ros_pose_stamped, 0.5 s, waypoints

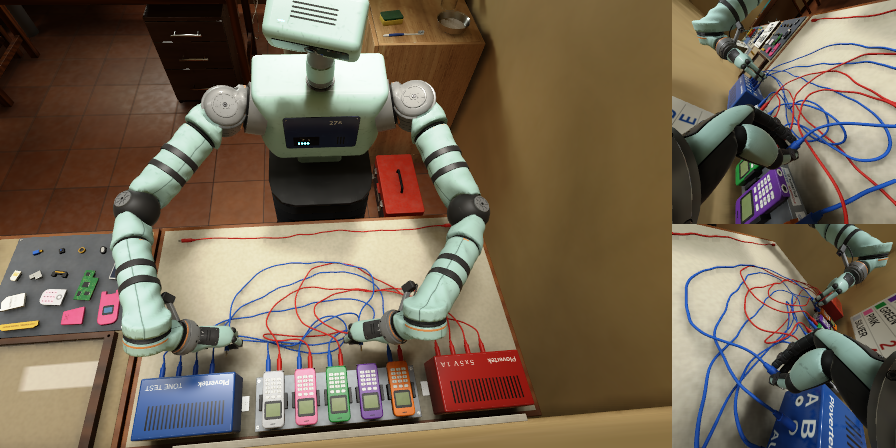R 590 -235 68, 0 0 -100, 2 100 0, 5, tips 12 30 105, 19 47 105, 4 47 105. L 602 59 82, -1 0 -100, -3 100 0, 5, tips 12 -31 104, 20 -48 106, 5 -49 105. Base. Camera 786 -40 892, -51 7 -86, 8 100 4
right_pose: {position: {x: 0.5905, y: -0.2347, z: 0.0679}, orientation: {x: -0.009, y: -1.000, z: -0.001, w: 0.001}}
right_gripper: {position: 0.0051}
right_thumb: {thumb_x: 0.0118, thumb_y: 0.0296, thumb_z: 0.1048}
right_index: {index_x: 0.0194, index_y: 0.0470, index_z: 0.1054}
right_middle: {middle_x: 0.0043, middle_y: 0.0474, middle_z: 0.1053}
left_pose: {position: {x: 0.6017, y: 0.0594, z: 0.0815}, orientation: {x: 0.014, y: -1.000, z: 0.002, w: 0.005}}
left_gripper: {position: 0.0053}
left_thumb: {thumb_x: 0.0124, thumb_y: -0.0306, thumb_z: 0.1043}
left_index: {index_x: 0.0204, index_y: -0.0483, index_z: 0.1058}
left_middle: {middle_x: 0.0048, middle_y: -0.0488, middle_z: 0.1048}
base: {forward: 0.0000, left: 0.0000, turn_left: 0.000}

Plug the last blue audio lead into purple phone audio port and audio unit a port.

right_pose: {position: {x: 0.6191, y: -0.2307, z: 0.0538}, orientation: {x: 0.001, y: -1.000, z: -0.001, w: 0.001}}
right_gripper: {position: 0.0000}
right_thumb: {thumb_x: 0.0135, thumb_y: 0.0469, thumb_z: 0.0987}
right_index: {index_x: 0.0175, index_y: 0.0384, index_z: 0.1023}
right_middle: {middle_x: 0.0042, middle_y: 0.0393, middle_z: 0.1015}
left_pose: {position: {x: 0.6170, y: 0.0557, z: 0.0539}, orientation: {x: 0.002, y: -1.000, z: 0.000, w: 0.001}}
left_gripper: {position: 0.0000}
left_thumb: {thumb_x: 0.0137, thumb_y: -0.0454, thumb_z: 0.0991}
left_index: {index_x: 0.0184, index_y: -0.0405, index_z: 0.1030}
left_middle: {middle_x: 0.0045, middle_y: -0.0419, middle_z: 0.1017}
base: {forward: 0.0002, left: 0.0000, turn_left: 0.000}
